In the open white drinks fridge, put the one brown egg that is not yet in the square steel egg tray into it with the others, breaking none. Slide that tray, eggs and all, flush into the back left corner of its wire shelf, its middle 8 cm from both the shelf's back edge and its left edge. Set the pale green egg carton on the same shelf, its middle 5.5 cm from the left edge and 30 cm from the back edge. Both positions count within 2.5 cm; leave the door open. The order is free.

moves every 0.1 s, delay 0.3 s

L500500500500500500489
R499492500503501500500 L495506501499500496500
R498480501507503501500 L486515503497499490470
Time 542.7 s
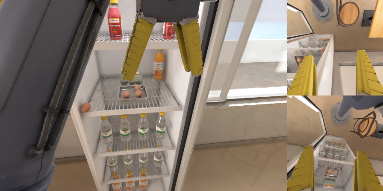C530 R507524313500600500402500479110e587488288 L401514347500600500402500479110e480474319

R496465501512506502500 L476527505495498482500
R496453501516508503500 L470536506494497476500
R495445500519509503500 L476542505495498479500e437499513
R495443500520509503500 L491544502497500487487e468509515
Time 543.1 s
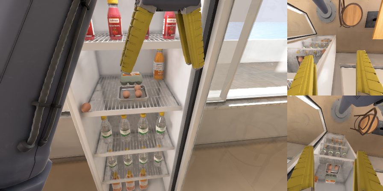C530 R506513314498599513401500485110e586483284 L394522349519598495404517476096e467472321

R497444501520509503500 L512543499499503497500e508518520
R498444501520509503500 L525543496500505505496e540525522
R497447501519508503500 L533541494502506510500
R497451501517507503500 L537537493503506513500
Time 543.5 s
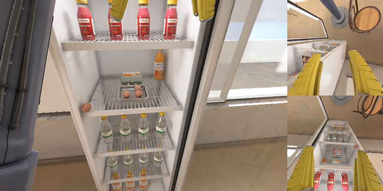C530 R505489314498591541400498498110e583470269 L393541349534594490408531477076e453476328

R498466501512505502500 L529525495502504511500e558537514
R499486501506503501500 L514511498e530536518
R498498501 Le509533522
Le501532522
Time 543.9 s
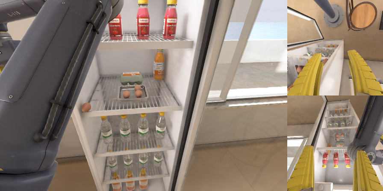C530 R503472314499582558400494506110e578462258 L405553347519598491403518484075e478490336

L500500500e499531520
Le498530519
Le496529517
Le495527515
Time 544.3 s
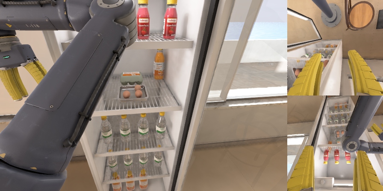C530 R503471314499581559400494507110e578462257 L406554347518598491403516484074e481504345

Le495525514
Le494523512
Le494521511
R500498500501500500500 L504504499501501501496e501523508
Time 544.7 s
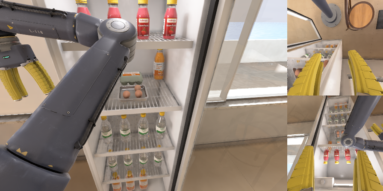C530 R503472314499581559400494507110e578462257 L406554347518598491403516484074e479516351

R499490500504501500500 L520516497502504508500e529538502
R499484500506502501500 L537528495503507515500e555559495
R501488500504502501500 L544532496503508519500
L542531500502509521500
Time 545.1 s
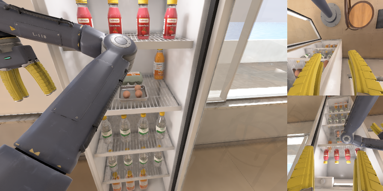C530 R503469314500578562401494508110e578461256 L412558346510599493401509488074e483527355

L537527504501510521500
R500500500 L533523508500510522500
L528518513499511523500
L523514518498512523500
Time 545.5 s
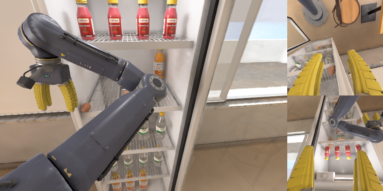C530 R503467314500577564401493509110e577460255 L428571347477597498403477502071e508562346

L518509523497512523500
L514505527495512524500
L509502529493513523500
L506501529492514521500
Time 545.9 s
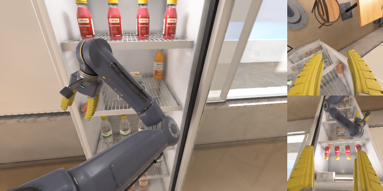C530 R503467314500577564401493509110e577460255 L437575354448586501416449517071e515594334

L502501526489514518500
L500501524486514516500
L498501521484514514500
L496502518482514511500
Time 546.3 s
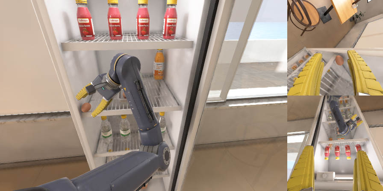C530 R503467314500577564401493509110e577460255 L441576366423563504444429543071e506614329

L494503515479513509500
L493503514478512508500
L492504512476512506500
L491504510475512505500
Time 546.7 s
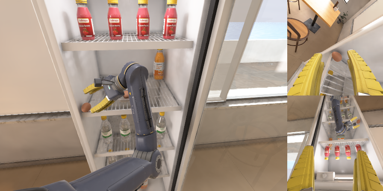C530 R503467314500577564401493509110e577460255 L439577373415552504464436568071e501621328

L491504509474512504500
L490504509474511504500
L491503508476510504500
L492503507479509504500
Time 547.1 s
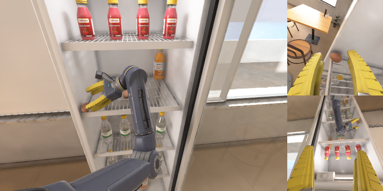C530 R503467314500577564401493509110e577460255 L436579378411546501482464592071e500621328

L494503506483507503500
L496502504488505502500
L498501502
L499500500499501500500
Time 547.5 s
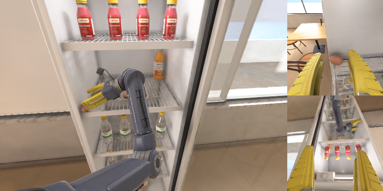C530 R503467314500577564401493509110e577460255 L432580381409542498496495600071e500621328

L500500500
hold
L499501500500500500497
L495507500500499500500
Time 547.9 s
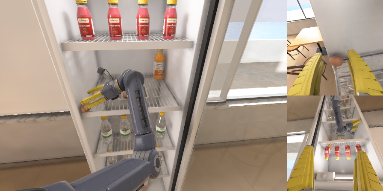C530 R503467314500577564401493509110e577460255 L432581382409541498498500600071e500621328

L490513500500497500500
L489516500500497500500
L489515501500497500500
L489515500500497500500
L490514500
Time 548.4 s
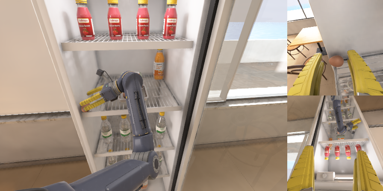C530 R503467314500577564401493509110e577460255 L429584382409541496495500600069e497624328

L494509500500499500500
hold
hold
L500500500500500500476
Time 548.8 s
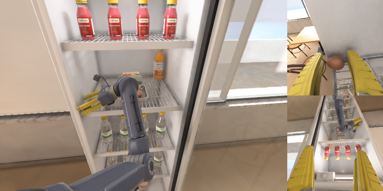C530 R503467314500577564401493509110e577460255 L425590382409541493492500600069e494627327

hold
hold
hold
hold
hold
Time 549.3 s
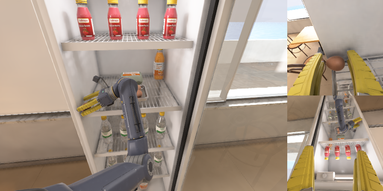C530 R503467314500577564401493509110e577460255 L425591382409541492492500600062e494628327

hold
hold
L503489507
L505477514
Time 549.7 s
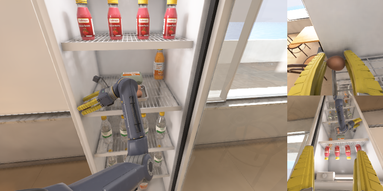C530 R503467314500577564401493509110e577460255 L425591382409541492492500600053e494627327

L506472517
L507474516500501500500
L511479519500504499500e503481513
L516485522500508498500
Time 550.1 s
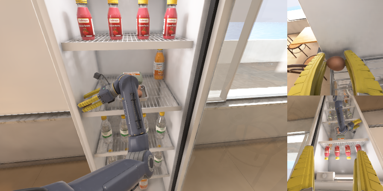C530 R503467314500577564401493509110e577460255 L426583386409541492491500600056e495620332

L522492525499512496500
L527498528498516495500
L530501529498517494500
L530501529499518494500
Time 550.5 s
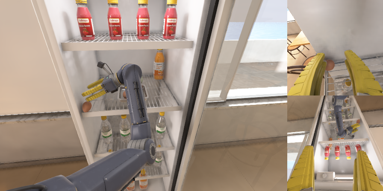C530 R503467314500577564401493509110e577460255 L431576394410543499499501600056e498612336

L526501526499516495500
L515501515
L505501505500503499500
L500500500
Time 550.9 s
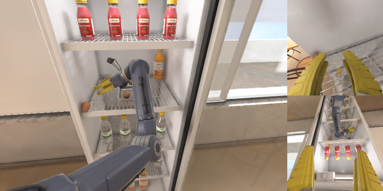C530 R503467314500577564401493509110e577460255 L445577408416551520526503597046e502609336

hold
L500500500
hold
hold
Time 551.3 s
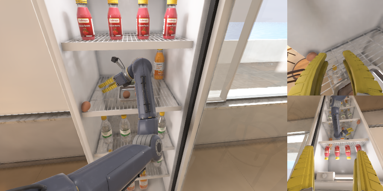C530 R503467314500577564401493509110e577460255 L446577409417551523528503596046e502608336

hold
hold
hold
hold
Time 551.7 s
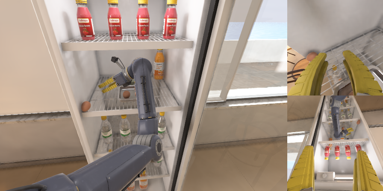C530 R503467314500577564401493509110e577460255 L446577409417551523528503596046e502609336

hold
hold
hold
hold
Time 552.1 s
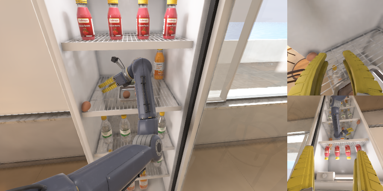C530 R503467314500577564401493509110e577460255 L446577409417551523528503596046e502609336

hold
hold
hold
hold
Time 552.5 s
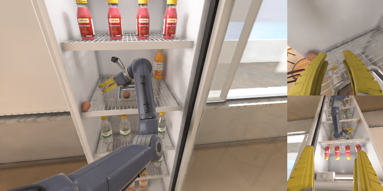C530 R503467314500577564401493509110e577460255 L446577409417551523528503596046e502609336

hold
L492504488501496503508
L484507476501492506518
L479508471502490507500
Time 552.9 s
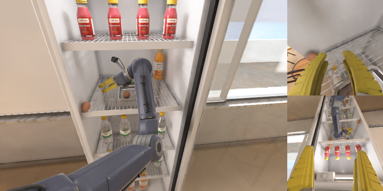C530 R503467314500577564401493509110e577460255 L446577409417551523528503596046e502609336

L479507472502490507523
L480508472502490507500
L480508471502489507500
L479508471501489507500
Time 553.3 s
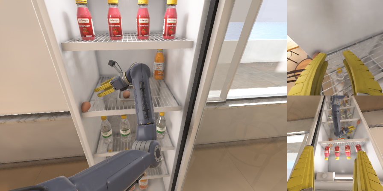C530 R503467314500577564401493509110e577460255 L440579399412544515518502598057e499617332

L481508473501490507500
L488505483
hold
L500499500500499500500
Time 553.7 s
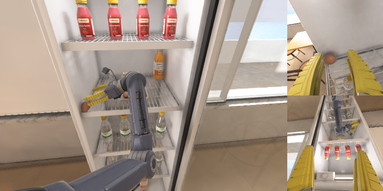C530 R503467314500577564401493509110e577460255 L431583387406535502503501600070e495626327

hold
L500501500
L496506500
L492511500
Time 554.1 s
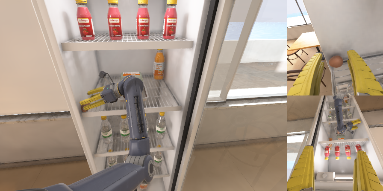C530 R503467314500577564401493509110e577460255 L429583384406533499499500600070e494627327

L490514500
L490514500
L490513500
L491512500
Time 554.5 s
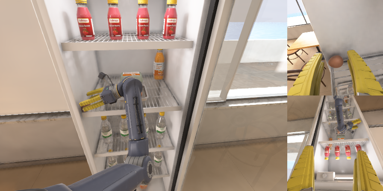C530 R503467314500577564401493509110e577460255 L426587384406533499499500600070e492630326

L493509500
L494507501500500499475
hold
hold
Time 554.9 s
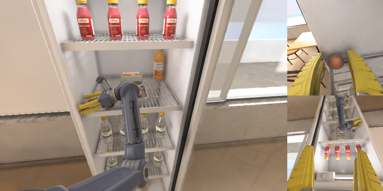C530 R503467314500577564401493509110e577460255 L424591384405532498498500600070e488633325

hold
hold
L494504502
hold
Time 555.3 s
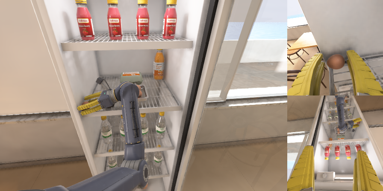C530 R503467314500577564401493509110e576460255 L424591384405531497497501600058e489633325

hold
hold
hold
L498500503
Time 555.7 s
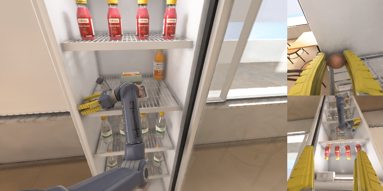C530 R503467314500577564401493509110e577460255 L424591384405532497497500600051e489633325

L503497504500502497500
L507496508500503495500
L511496512500503494500
L511498516500504493500
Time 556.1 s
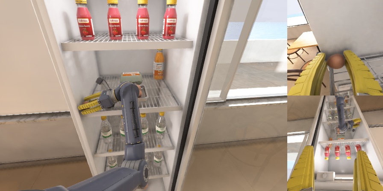C530 R503467314500577564401493509110e577460255 L424591384406533498498500600051e490632325

L511500519500504492500
L511500519500504491500
L511500517500503492500
L506500510500502495500
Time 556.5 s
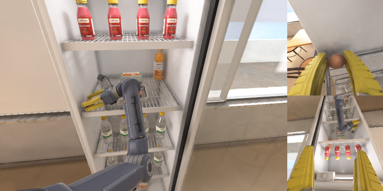C530 R503467314500577564401493509110e577460255 L428590390409542502502500600050e494625329

L502500504
hold
hold
L511496512501507500500
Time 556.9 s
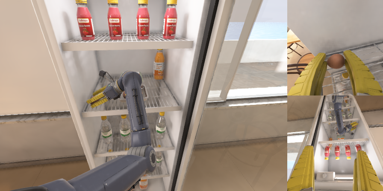C530 R503467314500577564401493509110e577460255 L432590396413550505506500600050e496620332

L522491524501515501500
L527489529500518501500e498499502
L527490529500518501500
L526490529500518501500
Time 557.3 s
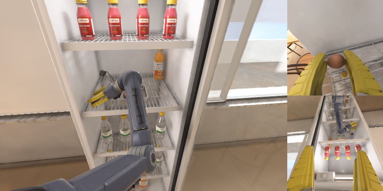C530 R503467314500577564401493509110e577460255 L435589399414550511513500599050e497620332

L527490529500518500500
L526491528500516498500
L526493526499515497500
L525495524497513495500
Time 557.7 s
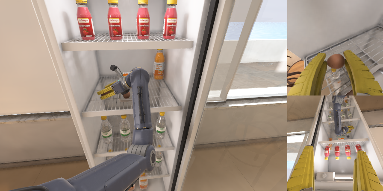C530 R503467314500577564401493509110e577460255 L446584411419548532537501593050e496618333

L525498521495511492500
L523501518492508488500
L522503515491506486500
L521505513491505487500
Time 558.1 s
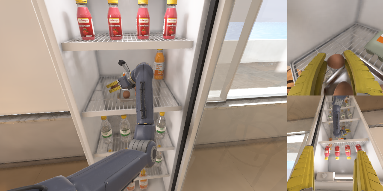C530 R503467314500577564401493509110e577460255 L459582423431556546556501583050e499611336

L518507512492504489500
L513509510494503492500
L508511508497503495500
L503514506499503497500
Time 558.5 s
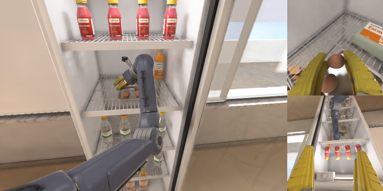C530 R503467314500577564401493509110e577460255 L467584429446573542562501578050e503599340

L501515505499502499510
L500509503500501500508
hold
hold
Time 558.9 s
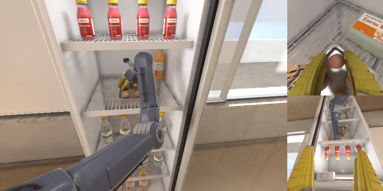C530 R503467314500577564401493509110e577460255 L469590432451577541565500576050e502599341

hold
hold
hold
hold
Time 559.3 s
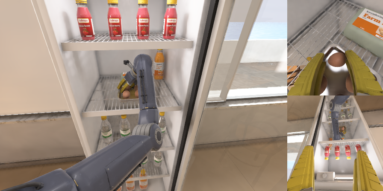C530 R503467314500577564401493509110e577460255 L469590432452577542565500576059e502599341

L502489499504500505500
L504478497508500510506
L508475493510500511500
L511479490509499511540e503513491
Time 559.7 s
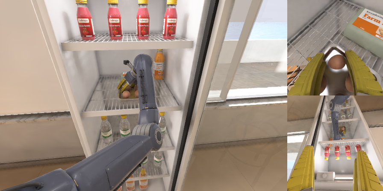C530 R503467314500577564401493509110e577460255 L469590432451576542565500576059e502600341

L519487483506498508539e506513489
L528495476503497504500e508512488
L534501473500497500500e509508488
L535506474497496497500e518500486
